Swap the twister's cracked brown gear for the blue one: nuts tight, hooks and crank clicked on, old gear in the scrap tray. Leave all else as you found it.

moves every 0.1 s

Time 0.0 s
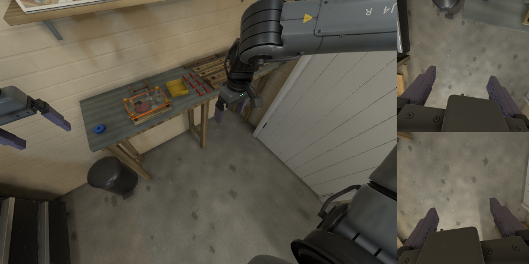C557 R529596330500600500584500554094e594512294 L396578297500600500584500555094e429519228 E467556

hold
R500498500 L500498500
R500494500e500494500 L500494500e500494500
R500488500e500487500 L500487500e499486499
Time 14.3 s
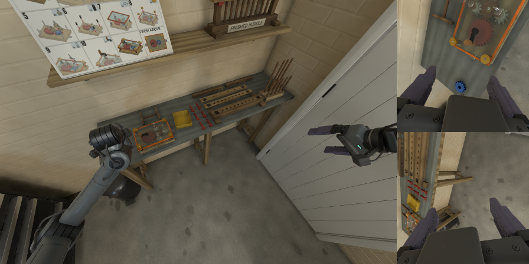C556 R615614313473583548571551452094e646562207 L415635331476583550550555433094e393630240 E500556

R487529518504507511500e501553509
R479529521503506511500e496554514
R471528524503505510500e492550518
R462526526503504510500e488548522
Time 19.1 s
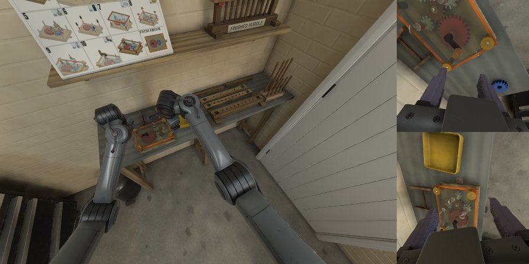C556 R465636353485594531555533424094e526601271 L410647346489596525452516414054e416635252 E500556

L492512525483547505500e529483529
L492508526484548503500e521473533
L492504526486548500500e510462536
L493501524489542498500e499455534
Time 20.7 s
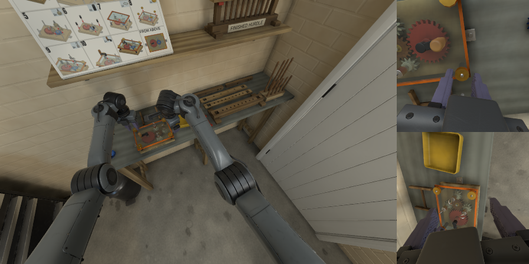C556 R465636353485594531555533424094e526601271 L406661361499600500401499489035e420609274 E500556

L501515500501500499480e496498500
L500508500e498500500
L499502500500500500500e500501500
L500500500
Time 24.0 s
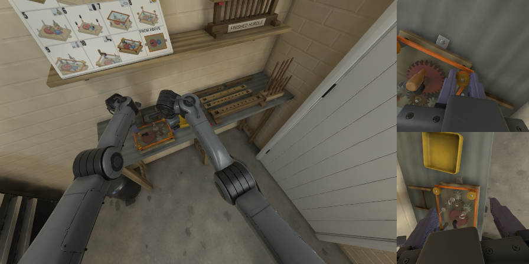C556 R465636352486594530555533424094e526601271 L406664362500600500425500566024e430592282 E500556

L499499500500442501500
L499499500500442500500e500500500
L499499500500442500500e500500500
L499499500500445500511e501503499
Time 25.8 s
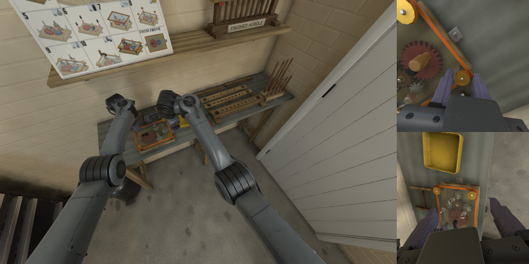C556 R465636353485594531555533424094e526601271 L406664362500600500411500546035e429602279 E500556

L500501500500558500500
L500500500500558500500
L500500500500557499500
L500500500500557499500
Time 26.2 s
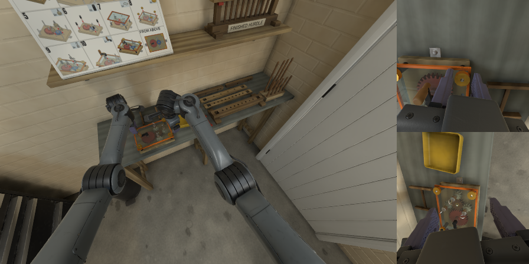C556 R465636353485594531555533424094e526601271 L406664362500600500480500598035e426610275 E500556

L499500500500557499500
L499501500500558500500
L500500500501558500500
L501500500500557499500
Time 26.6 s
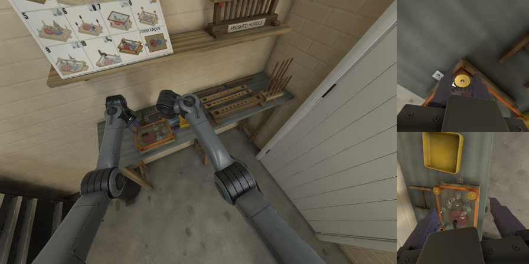C556 R465636353485594531555533424094e526601271 L406664362500600500563500577035e424613273 E500556

L500500500500557499500
L500499501500557499500
L500500500500558500500
L500500500500558500500
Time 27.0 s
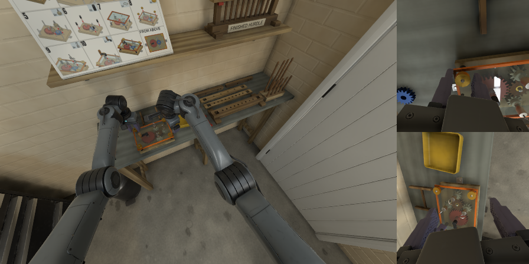C556 R465636353485594531555533424094e526601271 L406664362500600500600500500035e422611273 E500556

L500500500500557500500e489484506
L500500500500557500500
L500499500500558499500
L501500500500558499500
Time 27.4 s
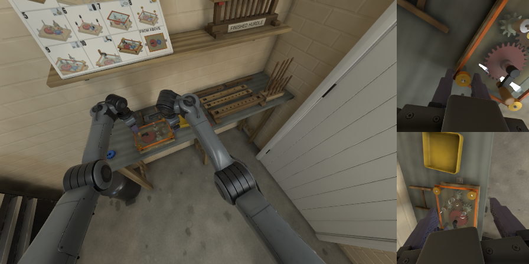C556 R465635353485594531555533424094e526601271 L406664362500600500564500423035e417603276 E500556

L500500500500557500500
L500500500500557500500
L499499500500558500500
L499499500500558500500
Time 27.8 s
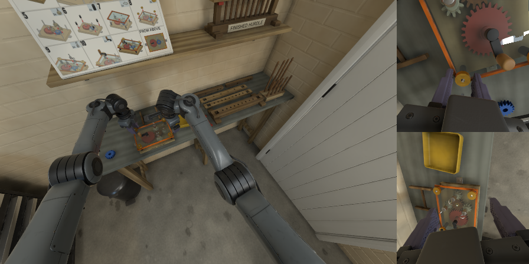C556 R465635353485594531555533424094e526601271 L406664362500600500481500402035e414594279 E500556

L500500500500557500500e499494501
L501500500500557500500e501500500
L501501500500558500500e501501500
L500501500500555500480e499502499
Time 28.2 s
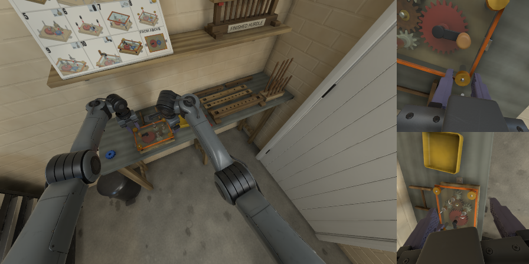C556 R465636353485594531555533424094e526601271 L406664362500600500412500452035e414593279 E500556

L500500500500539500500
L500500500500520500500
L500499500500508500500
L500500500
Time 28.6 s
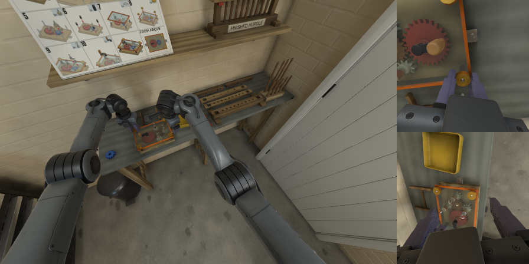C556 R465636353485594531555533424094e526601271 L406664362500600500401500489026e414593279 E500556

hold
hold
hold
hold
L499500500500475500500
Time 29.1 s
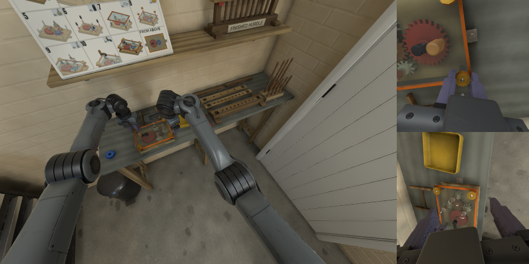C556 R465636353485594531555533424094e526601271 L406664362500600500401500484026e414592279 E500556

L499500500500451500500e501512497
L500500500500443500500
L500500500500442500500e504518495
L500500500500441500500
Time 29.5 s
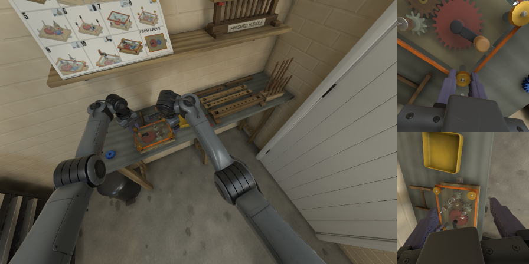C556 R465636353485594531556533424094e526601271 L406664362500600500448500414026e415599277 E500556

L500500500500441500500
L500500501500442500500e510522493
L500500501500443500500
L500500501500442500500
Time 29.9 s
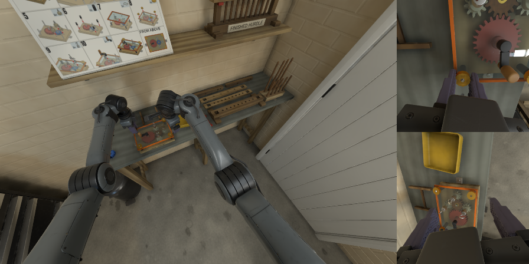C556 R465636352485594530555533424094e526601271 L406664361500600500533500406026e419608275 E500556

L500500501500442500500
L500500501500442500500
L500500501500442500500
L500500501500442500500
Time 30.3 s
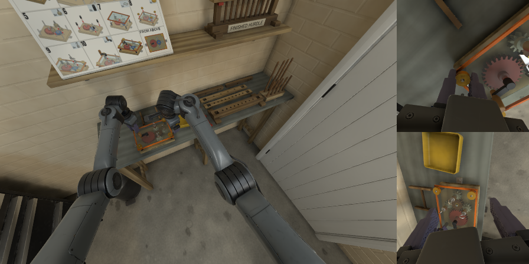C556 R465636352485594530555533424094e526601271 L406664361500600500594500466026e423613273 E500556

L500500501500442500500
L500500501500443500500
L499500501500443500500
L499500501500442500500
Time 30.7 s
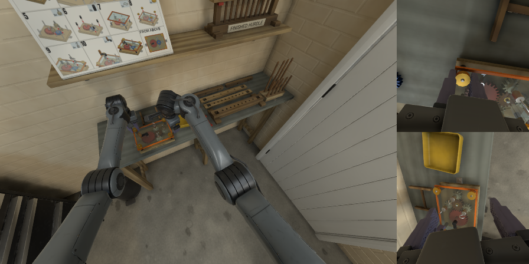C556 R465636353485594531555533424094e526601271 L406664361500600500586500551026e425613273 E500556

L499500501500442500500
L499500501500442500500
L499500501500442501500
L499500501500442501500
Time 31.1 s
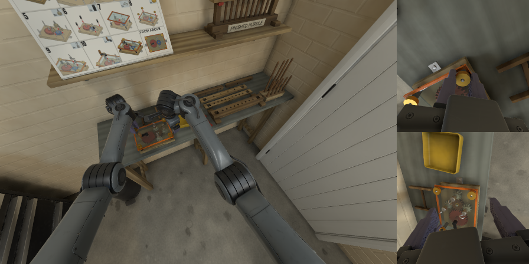C556 R465636353485594531555533424094e526601271 L406664361500600500515500599026e427608276 E500556

L499500501500442500500
L499500501500442500500
L499500501499442501500
L499500501499442501500
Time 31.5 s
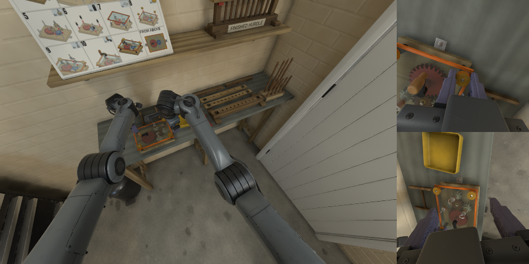C556 R465636352485594531555533424094e526601271 L406664362500600500432500574026e430598281 E500556

L499500500500443500500
L499500500500443500500e500493502
L499500500500442500500e499497501
L499500500500442500500e500499500
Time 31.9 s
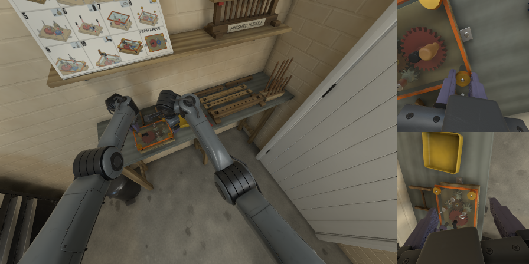C556 R465636353485594531555533424094e526601271 L406664361500600500400500495025e430593282 E500556

L499500500500445500510e500500500
L500500500499462500500
L500500500499480500500
L500500500500492500500
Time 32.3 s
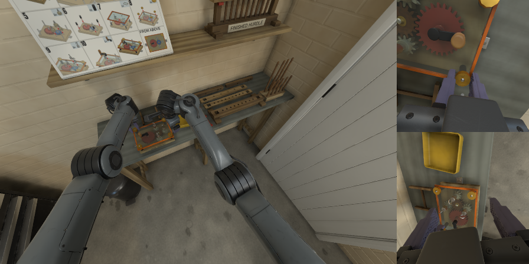C556 R465636353485594531555533424094e526601271 L406664361500600500414500449035e430592283 E500556

hold
L500500500
hold
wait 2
L500500500500524500500e500508498
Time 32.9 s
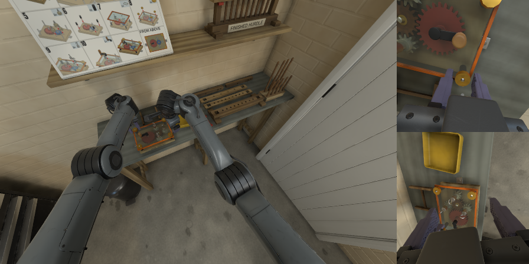C556 R465636353485594531555533424094e526601271 L406663362500600500412500453036e430592283 E500556

L500500500500549500500
L500501500500557500500
L500500500500558500500e498521493
L500500500500558500500
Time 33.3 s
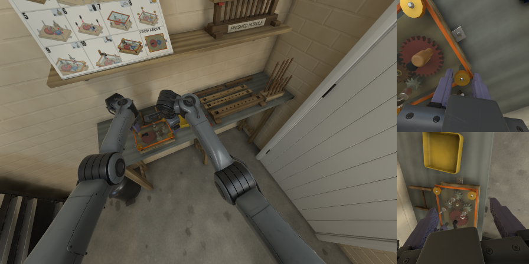C556 R465636353485594531555533424094e526601271 L406663362500600500407500536036e430599280 E500556

L500501500500558500500
L500500500500558499500
L500500500500557499500
L500500500501557499500
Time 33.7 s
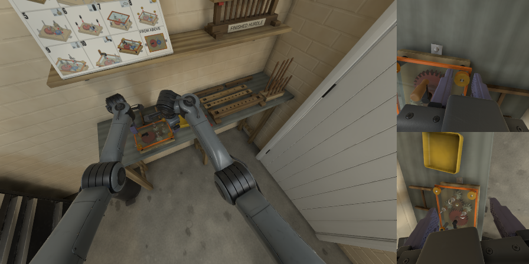C556 R465636353485594531555533424094e526601271 L406664362500600500469500595036e427607276 E500556

L500500500501558499500
L499500500500558500500
L499500500500557500500
L500500500500557500500
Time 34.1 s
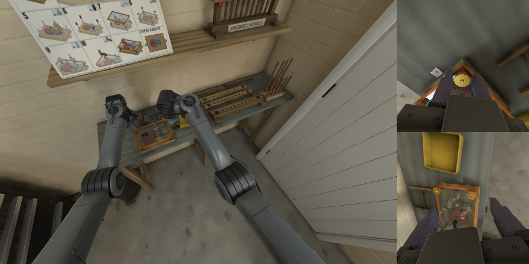C556 R465636353485594531555533424094e526601271 L406664362500600500554500584036e425612273 E500556

L500500500500557500500
L500500500500558499500
L500500500500558499500
L500500500500557500500
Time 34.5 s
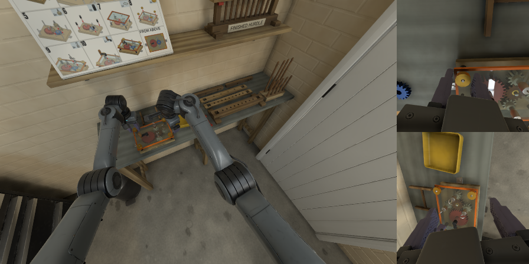C556 R465636353485594531555533424094e526601271 L406664361500600500599500512036e423613273 E500556

L500500500500557500500
L500500500500558499500e490484506
L500500501500558499500
L500499501500557500500
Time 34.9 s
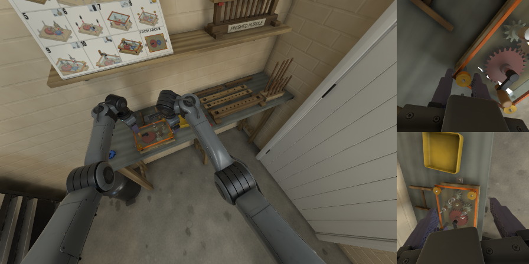C556 R465636353485594531555533424094e526601271 L406664362500600500572500430036e418607275 E500556

L501500500500557500500
L500500499500558500500
L499500499500558500500
L500500500500557499500
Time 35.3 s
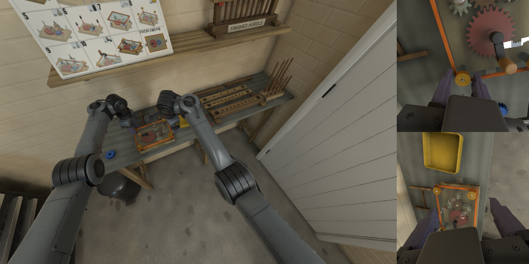C556 R465636353485594531555533424094e526601271 L406664361500600500492500400036e415598278 E500556

L500499500500557499500
L500499500500558500500e499490503
L500500500500558500500e500500500
L501501500500558500500
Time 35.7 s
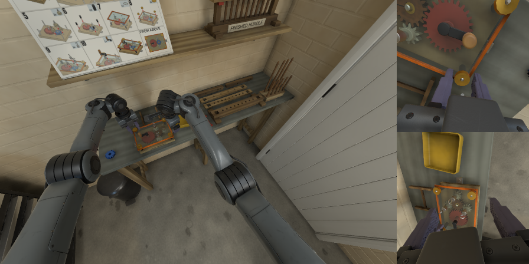C556 R465636353485594531555533424094e526601271 L406664361500600500418500443036e414593279 E500556

L501500501500555500479e501501500
L499500501500538500500
L500501499500520500500
L500500500500508500500
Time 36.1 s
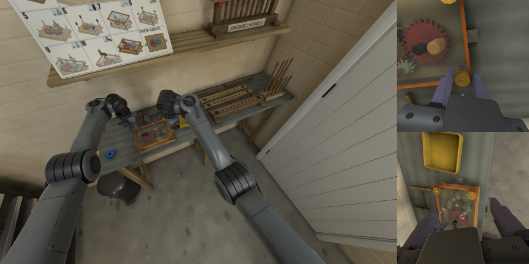C556 R465636353485594531555533424094e526601271 L406664362500600500401500489027e414593279 E500556

hold
hold
hold
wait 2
L499500500500475500500e501508498
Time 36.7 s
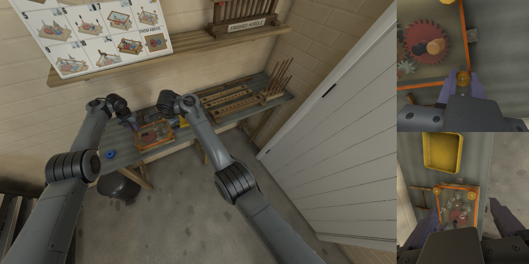C556 R465636353485594531555533424094e526601271 L406664362500600500401500484024e414592279 E500556

L500500500500451500500
L500500500500443500500
L500500500500442500500
L500500500500442500500e507522494
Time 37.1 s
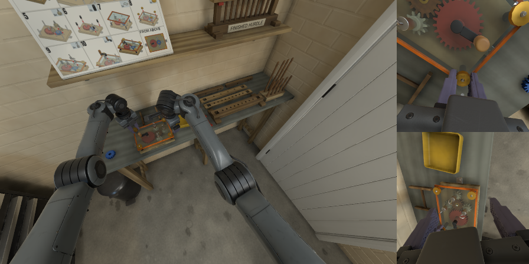C556 R465636353485594530555533424094e526601271 L406664362500600500448500415024e415599277 E500556

L500500500500442500500
L500500500500442500500
L500500501500442500500
L500500501500442500500
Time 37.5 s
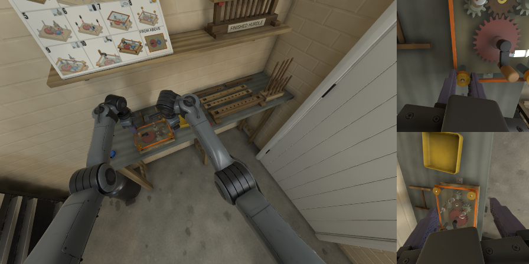C556 R465636352485594530555533424094e526601271 L406664361500600500533500406024e419608274 E500556

L500500501500442500500
L500500501500442500500
L500500501500442500500
L500500501500442500500
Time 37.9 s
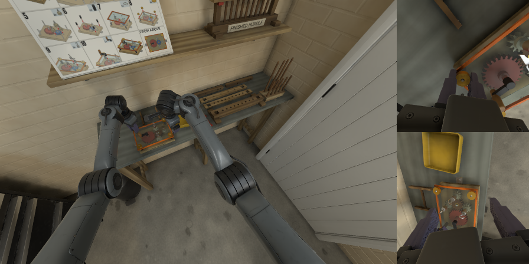C556 R465636352485594530555533424094e526601271 L406664361500600500594500466024e423613273 E500556

L500500501500442500500
L500500501500442500500
L500500501500442500500
L499500501500443500500
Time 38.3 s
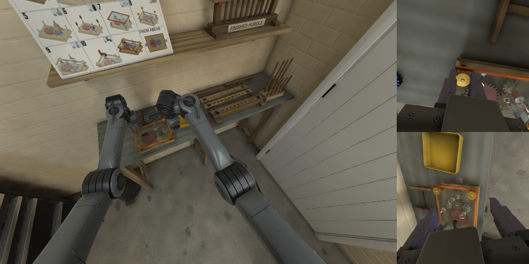C556 R465636353485594531555533424094e526601271 L406664361500600500586500552024e425613273 E500556

L499500501500443500500
L499500501500442500500
L499500501500442500500
L499500501500442500500e508475513
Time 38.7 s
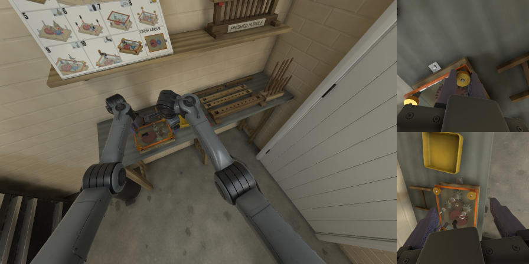C556 R465636353485594531555533424094e526601271 L406664361500600500515500599024e428608276 E500556

L499499501500442500500
L499499501500442500500
L499499501500442500500
L499499501500442500500
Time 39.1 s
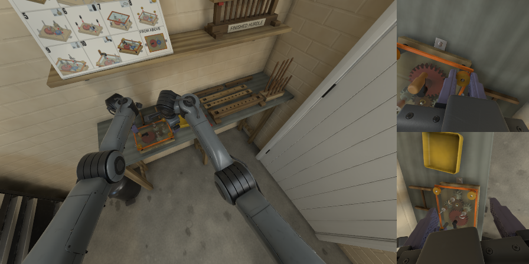C556 R465636353485594531555533424094e526601271 L406664362500600500433500574024e430597281 E500556

L499499500500442500500
L499499500500443500500e500496501
L499499500499443500500e499499500
L499499500500442500500e499500500
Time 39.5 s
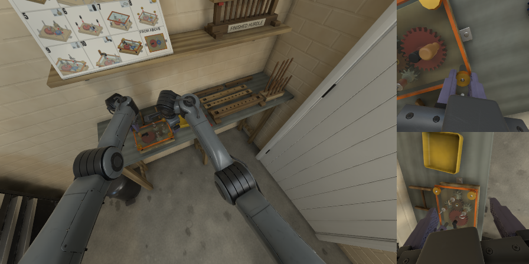C556 R465636353485594531555533424094e526601271 L406664362500600500400500495024e430593282 E500556

L499499500500445500511e499497501
L500499500500461500500
L500499500500480500500
L500499500500492500500
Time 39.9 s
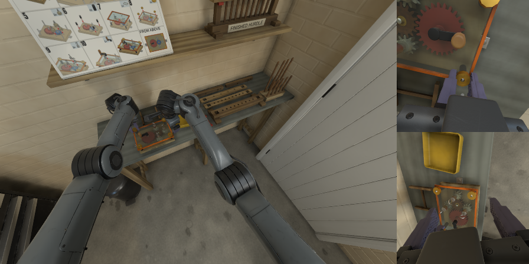C556 R465636353485594531555533424094e526601271 L406663362500600500414500448028e430592283 E500556

hold
hold
L500501500
hold
hold
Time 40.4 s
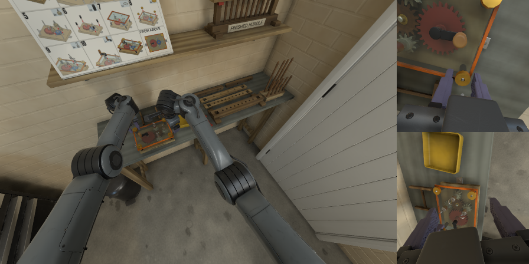C556 R465636353485594531555533424094e526601271 L406663362500600500415500448035e430592283 E500556

hold
L500500500500525500500
L500500500500549500500e501514496
L500500500500557500500
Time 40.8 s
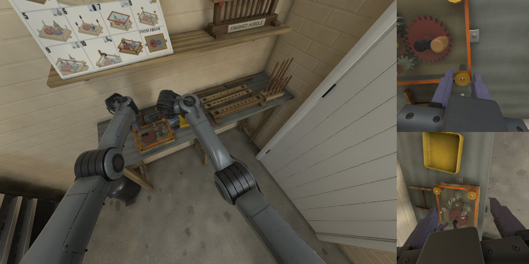C556 R465636353485594531555533424094e526601271 L406663362500600500400500493035e430594282 E500556

L500500500500558500500
L500500500500558500500
L500500500500558500500e495523491
L500501500500558499500
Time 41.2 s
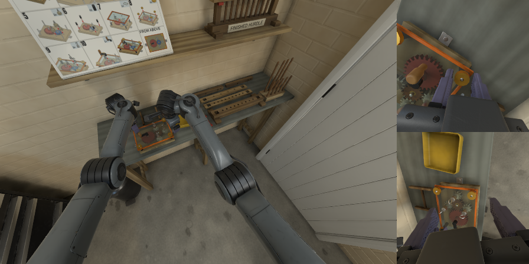C556 R465636353485594530555533424094e526601271 L406663362500600500431500573035e429603279 E500556

L500500500500558499500
L500500500500558500500
L500500499500557500500
L500500500500557500500
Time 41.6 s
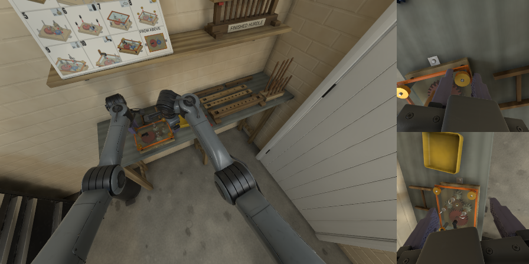C556 R465635353485594531555533424094e526601271 L406663361500600500513500599035e426610275 E500556

L500500500500558500500
L500500500500558499500
L500500500500557499500
L500500500500557499500
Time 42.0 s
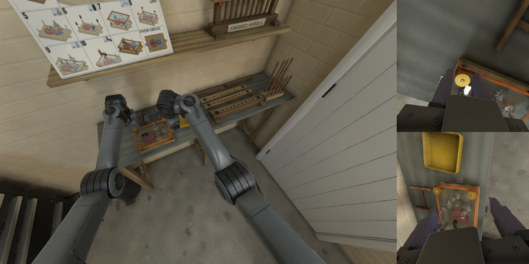C556 R465635353485594531555533424094e526601271 L406663362500600500585500553035e424613273 E500556

L500501500500557500500
L500500500500557500500
L500500500500558499500
L500500501500558499500e491486505
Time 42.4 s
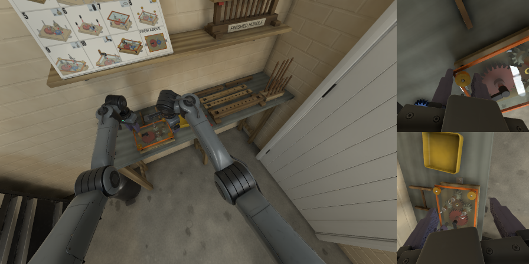C556 R465636353485594531555533424094e526601271 L406663361500600500595500468035e421611273 E500556

L500500501500557500500
L500499500500557500500
L500500499500558500500
L500499500500558499500
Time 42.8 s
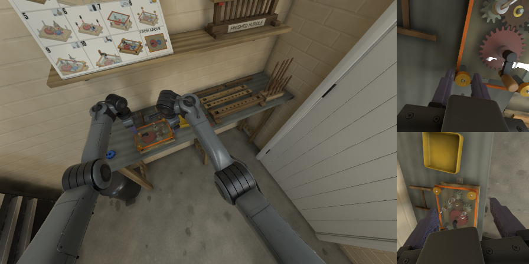C556 R465636353485594531555533424094e526601271 L406664361500600500535500406035e417604276 E500556

L500500500500557499500
L500499500500557500500
L500500500500558500500
L500500500500558499500
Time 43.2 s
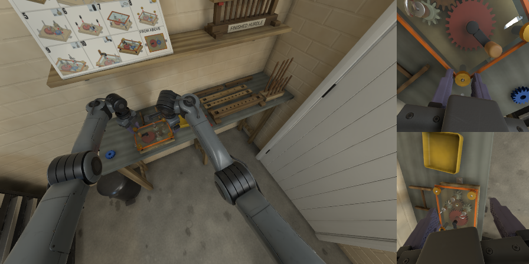C556 R465636353485594531555533424094e526601271 L406663362500600500450500413035e414594279 E500556

L500500500500557500500e499495501
L500500500500558500500e500500500
L501501500500555500480
L500500501500538500500e500500500
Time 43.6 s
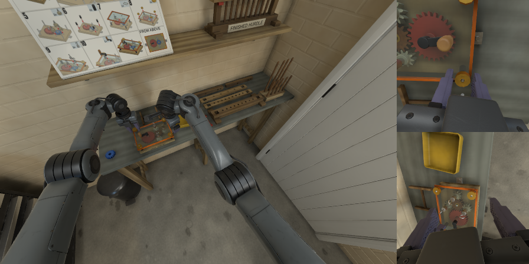C556 R465636353485594531555533424094e526601271 L406663362500600500403500478035e414592279 E500556

L499499501500520500500e500506498
L500500500500508500500
hold
hold
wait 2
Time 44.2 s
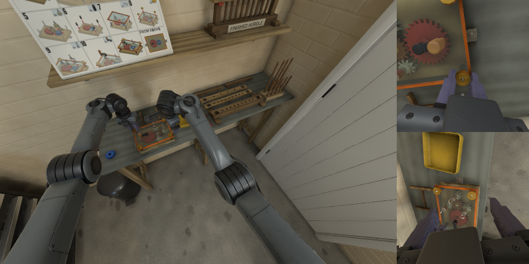C556 R465636353485594531555533424094e526601271 L406663362500600500401500489026e414594279 E500556

L500501499500475500500
L500501499500451500500
L500501500500443500500e504519495
L500501500500442500500
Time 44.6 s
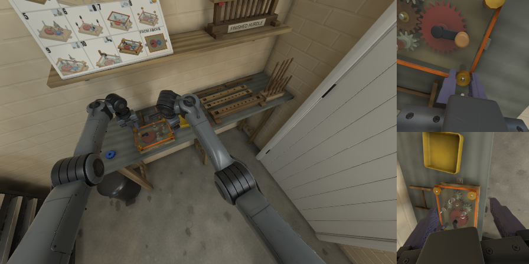C556 R465636353485594531555533424094e526601271 L406663362500600500423500436026e415598278 E500556

L500501500500442500500
L500501500500442500500
L500501500500442500500
L500501500500441500500
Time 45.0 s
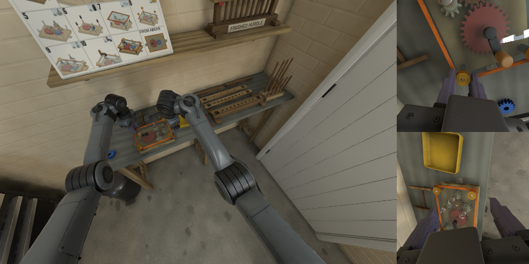C556 R465636353485594530555533424094e526601271 L406663361500600500500500400026e419607275 E500556

L501501501500441500500
L501501501500442500500
L500501501500442500500
L500501501500442500500
